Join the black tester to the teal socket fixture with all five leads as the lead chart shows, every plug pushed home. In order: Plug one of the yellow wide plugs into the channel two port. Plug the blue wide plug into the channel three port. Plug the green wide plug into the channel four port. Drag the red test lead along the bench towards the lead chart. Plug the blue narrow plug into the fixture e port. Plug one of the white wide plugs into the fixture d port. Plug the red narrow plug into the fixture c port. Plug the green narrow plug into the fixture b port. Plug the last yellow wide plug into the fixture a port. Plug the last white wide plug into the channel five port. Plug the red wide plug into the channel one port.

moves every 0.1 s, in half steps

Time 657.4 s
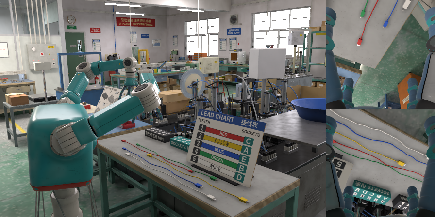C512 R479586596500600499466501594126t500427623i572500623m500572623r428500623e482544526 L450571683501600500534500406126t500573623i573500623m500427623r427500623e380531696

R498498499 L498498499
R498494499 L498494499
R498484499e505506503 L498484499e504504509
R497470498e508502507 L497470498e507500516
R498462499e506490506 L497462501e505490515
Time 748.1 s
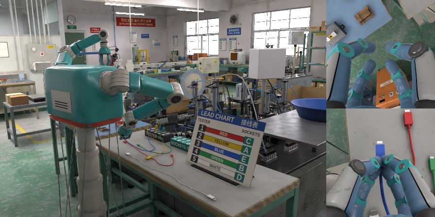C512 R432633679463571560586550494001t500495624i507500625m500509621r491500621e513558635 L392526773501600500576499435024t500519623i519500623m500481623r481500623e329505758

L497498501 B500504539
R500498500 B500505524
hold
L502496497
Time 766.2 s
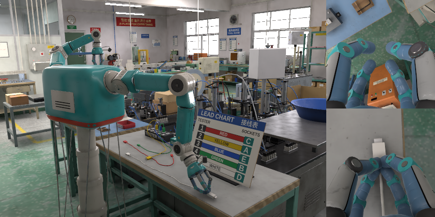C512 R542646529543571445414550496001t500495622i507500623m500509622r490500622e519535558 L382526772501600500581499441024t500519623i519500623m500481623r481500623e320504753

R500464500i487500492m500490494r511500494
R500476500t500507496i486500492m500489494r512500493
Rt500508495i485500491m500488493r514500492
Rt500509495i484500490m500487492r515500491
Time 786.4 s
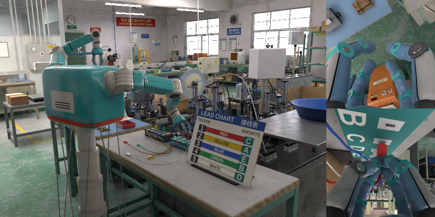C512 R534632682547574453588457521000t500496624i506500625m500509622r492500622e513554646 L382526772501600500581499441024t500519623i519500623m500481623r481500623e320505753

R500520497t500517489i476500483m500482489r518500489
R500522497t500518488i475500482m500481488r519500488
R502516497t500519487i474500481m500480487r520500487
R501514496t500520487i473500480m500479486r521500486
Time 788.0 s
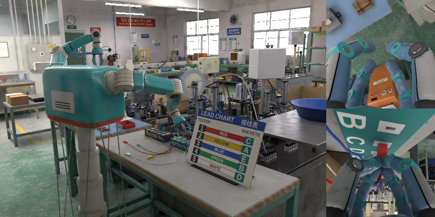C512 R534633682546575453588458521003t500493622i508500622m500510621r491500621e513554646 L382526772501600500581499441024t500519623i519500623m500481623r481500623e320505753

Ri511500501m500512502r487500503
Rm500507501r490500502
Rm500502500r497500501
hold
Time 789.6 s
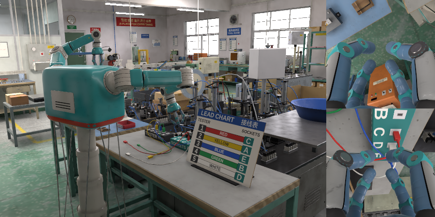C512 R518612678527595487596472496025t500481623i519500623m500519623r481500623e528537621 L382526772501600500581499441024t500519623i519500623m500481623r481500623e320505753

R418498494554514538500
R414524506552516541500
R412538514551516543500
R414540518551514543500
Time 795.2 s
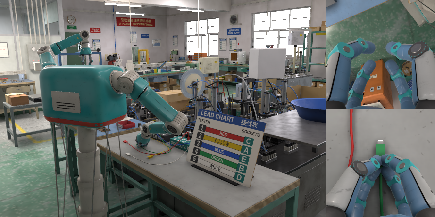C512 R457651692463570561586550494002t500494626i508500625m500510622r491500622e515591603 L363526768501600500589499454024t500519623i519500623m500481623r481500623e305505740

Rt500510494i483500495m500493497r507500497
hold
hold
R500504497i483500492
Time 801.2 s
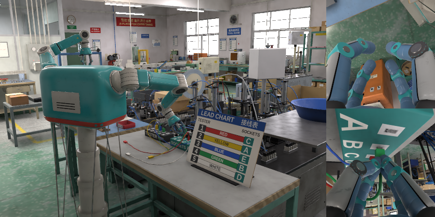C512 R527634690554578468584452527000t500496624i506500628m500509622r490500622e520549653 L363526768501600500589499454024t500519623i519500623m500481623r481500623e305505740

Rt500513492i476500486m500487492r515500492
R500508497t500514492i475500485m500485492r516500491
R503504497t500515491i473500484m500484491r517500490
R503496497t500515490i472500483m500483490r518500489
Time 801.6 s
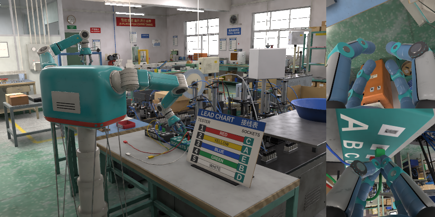C512 R527634690554578468584453527000t500496624i505500627m500509622r490500622e520549653 L363526768501600500589499454024t500519623i519500623m500481623r481500623e305505740

R500490497t500516489i471500481m500482488r519500488
R500490497t500517489i470500480m500481487r521500487
Rt500518488i468500479m500480486r522500486
Ri468500477m500479485r523500484
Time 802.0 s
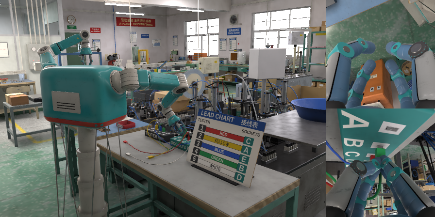C512 R527633690554578468584453527000t500496624i505500627m500509622r490500623e521548653 L363526768501600500589499454024t500519623i519500623m500481623r481500623e305505740

Rt500519486i466500476m500478484r524500483
Rt500520486i465500475m500477483r524500482
Rt500521485i464500473m500476482r525500481
Ri463500472m500475481r526500480
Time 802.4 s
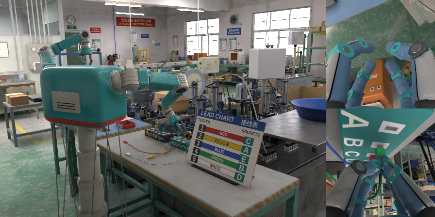C512 R527633690553578468584453527000t500496623i505500627m500509622r491500623e521548653 L363526768501600500589499454024t500519623i519500623m500481623r481500623e305505740

Rt500522484i462500471m500474480r527500479
Rt500523483i461500469m500473479r528500478
Rt500521485i463500472m500475481r526500480
R499500499499498501500
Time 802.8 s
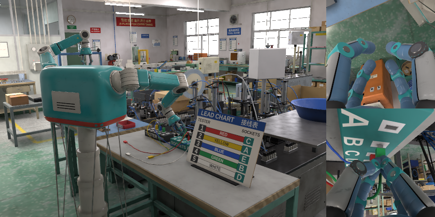C512 R527633690554578468584453527000t500496623i505500627m500509622r491500623e521548653 L363526768501600500589499453024t500519623i519500623m500481623r481500623e305505740

R499504499497496503500
R499508499496496504500t500523483i462500469m500473479r528500478
R499510499t500525480i458500464m500470475r531500474
R499514499497498503500t500527478i456500459m500468471r533500470
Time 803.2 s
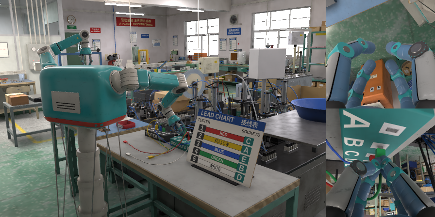C512 R527633690553578468584455530000t500497623i504500627m500509622r491500622e521548653 L363526768501600500589499454024t500519623i519500623m500481623r481500623e305505740

R500518497t500527477i455500458m500467470r534500469
R501522496i455500456m500467469
R501524496t500528477i455500457
R501520496
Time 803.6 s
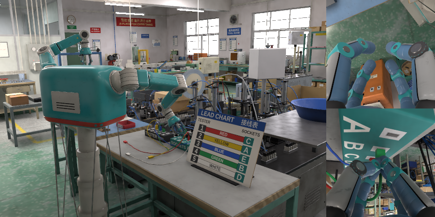C512 R527635690553578467584455530000t500497623i504500627m500509622r491500622e520549654 L362526768501600500589499454024t500519623i519500623m500481623r481500623e305505740

R501522496
R501518496
R501512496
R501506496
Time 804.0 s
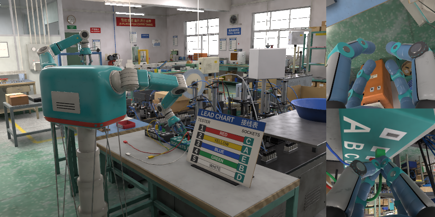C512 R527635690553578467584456531000t500497623i504500627m500509622r491500622e520549654 L363526768501600500589499454024t500519623i519500623m500481623r481500623e305505740

R501498496
R501496496
hold
Rt500525479i458500462m500469473r532500472
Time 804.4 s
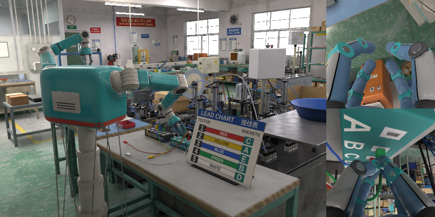C512 R527634690552579467585456531000t500497623i504500627m500509622r491500622e520549654 L363526768501600500589499454024t500519623i519500623m500481623r481500623e305505740

R500496497t500527477i455500457m500467469r534500468
hold
Rt500523481i460500465m500470474r531500474
Rt500508492i479500483m500485489r516500488
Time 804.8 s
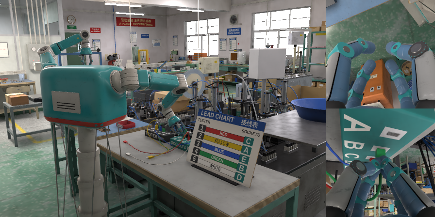C512 R527634690552579468585456531000t500497623i504500627m500509622r491500622e520549653 L363526768501600500589499453024t500519623i519500623m500481623r481500623e305505740

Rt500489500i505500495m500504499r497500499
Rt500485500i515500496m500510501r491500501
Rm500512501r489500501
Rt500491501i511500500m500512502r489500502
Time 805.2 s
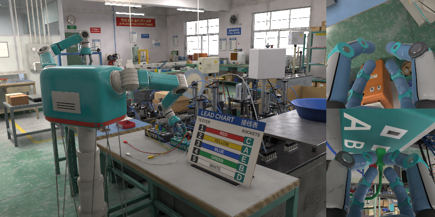C512 R527634690552579467585456531021t500483623i515500623m500517622r483500623e520549653 L363526768501600500589499453024t500519623i519500623m500481623r481500623e305505740

Rm500505501r495500501
Rm500501500r499500500
Ri501500500m500498500r501500500
hold
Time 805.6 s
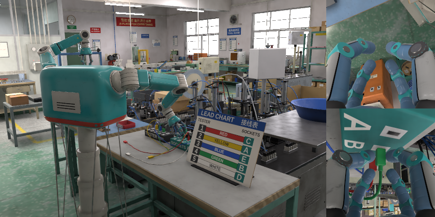C512 R527634690552579467585456531025t500481623i518500623m500520623r480500623e520549653 L363526768501600500589499454024t500519623i519500623m500481623r481500623e305505740

Rr501500500
hold
R494486500
R487468504
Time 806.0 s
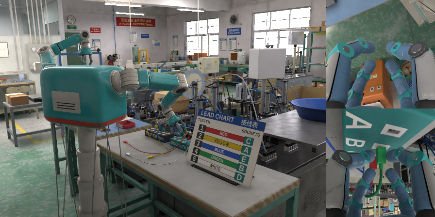C512 R526632690552579467585456531025t500481623i519500623m500519623r481500623e520548653 L363526768501600500589499454024t500519623i519500623m500481623r481500623e305505740

R479448501497494511500
R469434491491486525500
R460428480486480542500
R453426473481474555500
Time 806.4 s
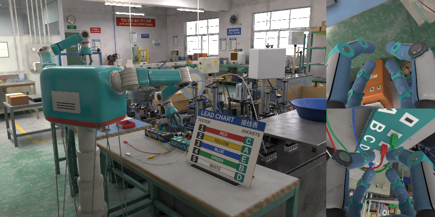C512 R518619688536587466588480543024t500481623i519500623m500519623r481500623e524539649 L363526768501600500589499454024t500519623i519500623m500481623r481500623e305505740

R452436466483470559500
R451452459486468562500
R451478448491468562500
R454504439500468562500
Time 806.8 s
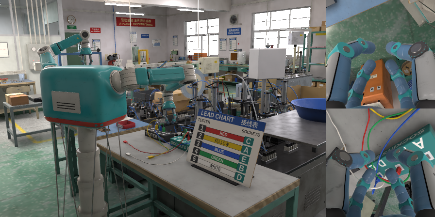C512 R507611678502593463574523564024t500481623i519500623m500519623r481500623e530534638 L363526768501600500589499454024t500519623i519500623m500481623r481500623e305505740

R455522432505468562500
R454532428508468562500
R454536428510468564500
R454540428511468562500
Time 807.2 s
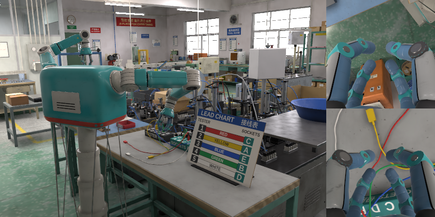C512 R495619662466588465538546580024t500481623i519500623m500519623r481500623e535539621 L363526768501600500589499453024t500519623i519500623m500481623r481500623e305505740

R456544431510470558500
R458548435508474551500e500540463
R462554445507480538500e497538477
R470558456504488524500
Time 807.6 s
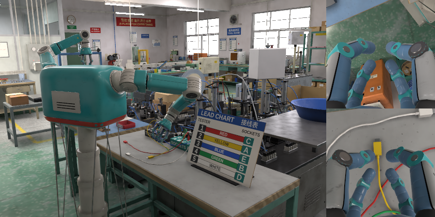C512 R486630649444574462507549587024t500481623i519500623m500519623r481500623e535548613 L363526768501600500589499453024t500519623i519500623m500481623r481500623e305505740

R476560465501494513500
R482560470501496504500
R486542480501498501500
R494516491
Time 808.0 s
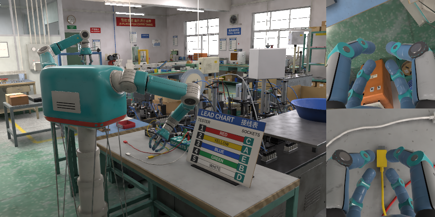C512 R482641644442572462503549587024t500481623i519500623m500519623r481500623e534556612 L363526768501600500589499454024t500519623i519500623m500481623r481500623e305505740

hold
hold
R499514499
R496530499
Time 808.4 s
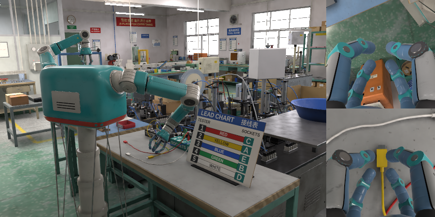C512 R482643644442572462503549587024t500481623i519500623m500519623r481500623e533557612 L363526768501600500589499454024t500519623i519500623m500481623r481500623e305505740

R496532499499498499500
R497526500
R500520500
R499514499
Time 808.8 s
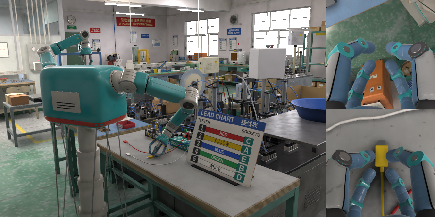C512 R482649644443572461502549587024t500481623i519500623m500519623r481500623e532562614 L363526768501600500589499454024t500519623i519500623m500481623r481500623e305505740

R500510497
R500508500
hold
Rm500503502
R500504497m500504502r495500502
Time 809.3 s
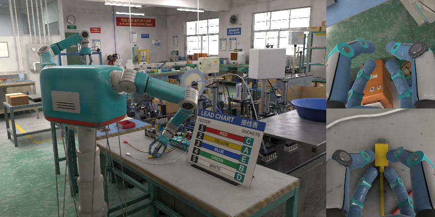C512 R482650644443572461502549587021t500481623i519500623m500516622r485500622e531563614 L363526768501600500589499453024t500519623i519500623m500481623r481500623e305505740

Rm500505502
Rt500504500i496500500m500500502r499500502
R500506497i495500500m500499502r501500502
R500508497t500505500i495500500m500498502
R497508497t500505500i495500500m500498501r502500502
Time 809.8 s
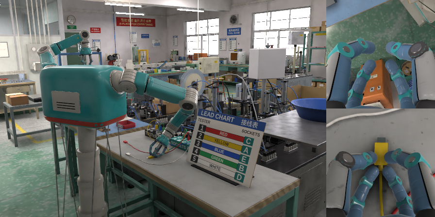C512 R482650644443572461502549587014t500485623i515500623m500512622r488500622e531563614 L363526768501600500589499454024t500519623i519500623m500481623r481500623e305505740

R497508497t500505500i495500500m500504501r496500502
R497510497t500505500i495500500m500504501
R499512496t500505500i494500499
Rt500505500i499500499r495500502
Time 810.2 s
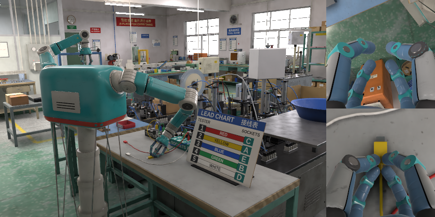C512 R482651644443572461502549587007t500490623i512500624m500511621r489500621e531564615 L363526768501600500589499453024t500519623i519500623m500481623r481500623e305505740

Rt500502500i497500499r496500502
Rt500507496i488500494m500495498r505500498
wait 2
R499504496
R499498496
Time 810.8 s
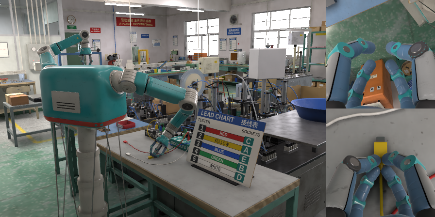C512 R482650644442572461502549587006t500491623i511500624m500511621r490500621e531564615 L363526768501600500589499454024t500519623i519500623m500481623r481500623e305505740

R499492496
R500484497r505500498
R499476499m500495498r505500498
R497468500t500504498i491500495m500494497r507500497
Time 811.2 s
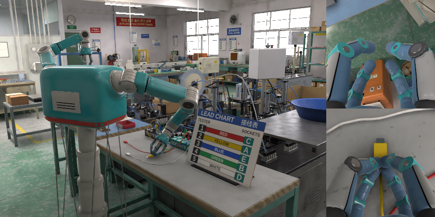C512 R482647644443572461502549587002t500494622i507500622m500510621r490500621e532562614 L363526768501600500589499454024t500519623i519500623m500481623r481500623e305505740

R499464499t500505497i490500494m500493496r508500496
R499464499t500506496i489500493m500491495r509500495e508472497
R501476499t500507496i487500493m500490495r510500494
R500490500t500507496i486500492m500489494r511500494
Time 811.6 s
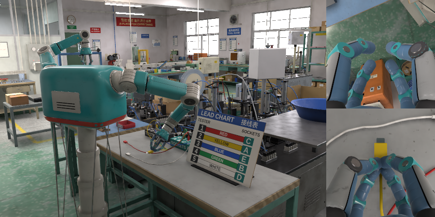C512 R482641644443572461503549587001t500495621i507500622m500509621r490500621e533557613 L363526768501600500589499453024t500519623i519500623m500481623r481500623e305505740

R499496499t500508495i485500491m500488493r512500493
Rt500509495i484500490m500487492r514500492
R500494500499502496500t500510494i483500489m500486491r515500491
R503476514489510480500i482500488m500484490r516500490
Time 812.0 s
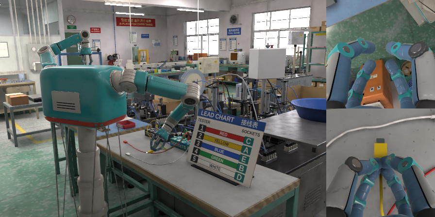C512 R482640644444573460506551586001t500495621i506500622m500510621r490500621e534556613 L363526768501600500589499453024t500519623i519500623m500481623r481500623e305505740

R507456530480520463500t500511493i481500487m500483489r517500489
R508450537478524455500t500512492i480500486m500482488r519500488
R510452538478526452500i479500485m500481487r520500487
R510456541480526452500t500513491i478500484m500480486r521500486
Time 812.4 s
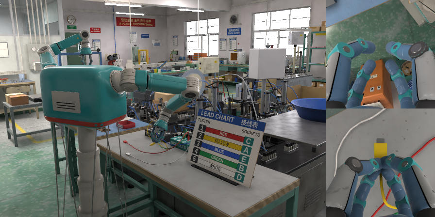C512 R485631653464582456539556573000t500496621i506500622m500510621r491500621e534549621 L363526768501600500589499453024t500519623i519500623m500481623r481500623e305505740

R511460542482526450500t500514491i477500483m500479485r522500485
R513464544485528450500t500514490i476500482m500478484r523500484
R514466548487528450500t500515489i475500480m500477483r524500482
R517472551489528449500
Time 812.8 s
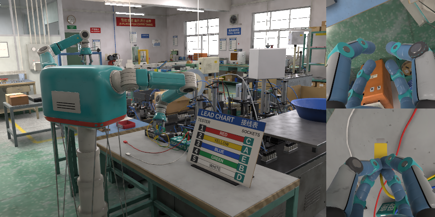C512 R489623663488586451571542556000t500496621i506500622m500509621r491500621e531544634 L363526768501600500589499453024t500519623i519500623m500481623r481500623e305505740

R517476551492528449500
R521480550496528450500
R525482548499528448500e472482556
R531488545502528448500e469480556
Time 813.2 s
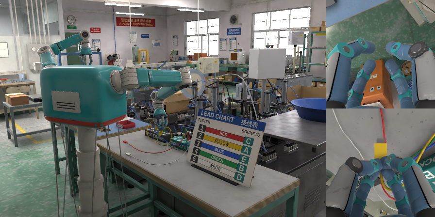C512 R495620674511585449592510538000t500496620i506500622m500509621r491500621e526540647 L363526768501600500589499453024t500519623i519500623m500481623r481500623e305504740

R534492545504528448500e469486551
R538494544507526448500e472498539
R542498543509524449500e470502538
R549504544510524451500t500516489i473500479m500475482r525500481
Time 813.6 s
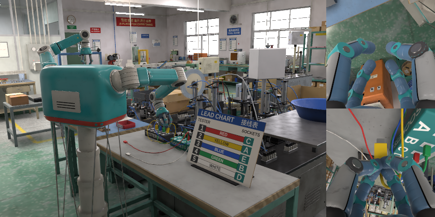C512 R505620684534579449594472518000t500496620i506500622m500509621r491500621e519539657 L363526768501600500589499454024t500519623i519500623m500481623r481500623e304504740

R555506550510522453500
R559510551509516466500t500515490i475500481m500477483r524500483
R558518547504508482500t500516489i473500479m500475481r525500481
R549524538503502492500t500518486i470500475m500472477r529500477
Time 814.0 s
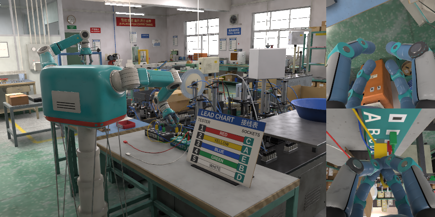C512 R518623696545573448587451507000t500497621i506500622m500509621r491500621e512543665 L363526768501600500589499454024t500519623i519500623m500481623r481500623e305504740

R535526527t500520483i468500470m500469473r531500473
R517516514t500520484i469500472m500470475r530500475
Rt500516488i471500476m500473479r527500479
Rt500517487i470500474m500472477r528500477
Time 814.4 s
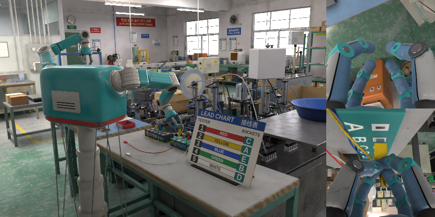C512 R521627698546573449587450507000t500498620i506500622m500509621r491500621e509547667 L363526768501600500589499453024t500519623i519500623m500481623r481500623e305504740

R500498497t500519484i467500470m500469473r531500473
Rt500520483i466500468m500468471r532500471
hold
hold
R499496499
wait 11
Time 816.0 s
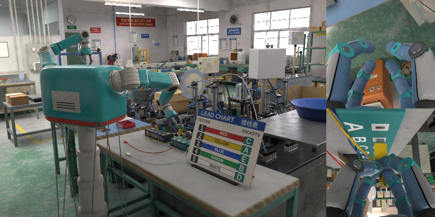C512 R521627698546573449587450507000t500498620i506500622m500509621r491500621e509547666 L363526768501600500589499454024t500519623i519500623m500481623r481500623e305504740

R499504499504498504500
R499512501508496509500
R500512500507496507500
R499508499504498504500
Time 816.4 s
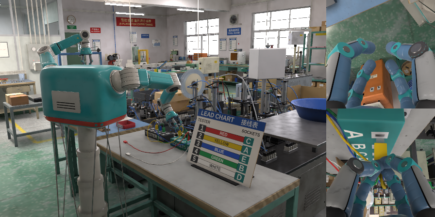C512 R521629699543577453589454507000t500498620i506500622m500509621r491500621e510547665 L363526768501600500589499453024t500519623i519500623m500481623r481500623e305504740

R499506499
R499504499501500501500
R499504499
R500502497
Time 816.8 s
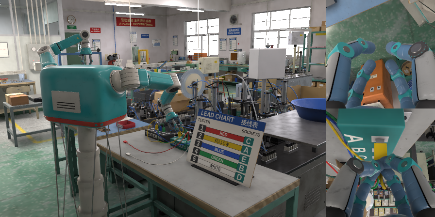C512 R521631699543578454589455507000t500498620i506500622m500509621r491500621e510548665 L363526768501600500589499454024t500519623i519500623m500481623r481500623e305504740

hold
hold
R499500499
hold
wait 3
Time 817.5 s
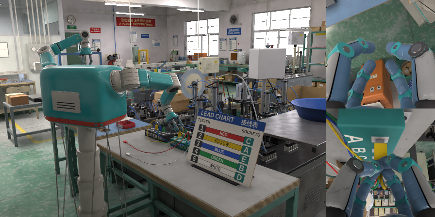C512 R521631699543578454589455507000t500498620i506500622m500509621r491500621e510548665 L363526768501600500589499454024t500519623i519500623m500481623r481500623e305504740

R500504497503498500500
R499508496504496501500
R499512496
R500516497501498501500
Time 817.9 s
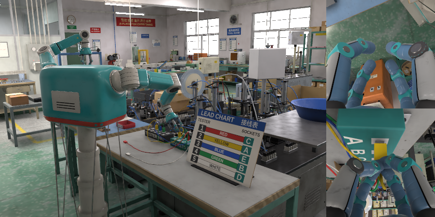C512 R521632699544578456589455507000t500498620i506500622m500509621r491500621e511548664 L363526768501600500589499453024t500519623i519500623m500481623r481500623e305504740

R500518497
R499520496
R500518497
R500516497
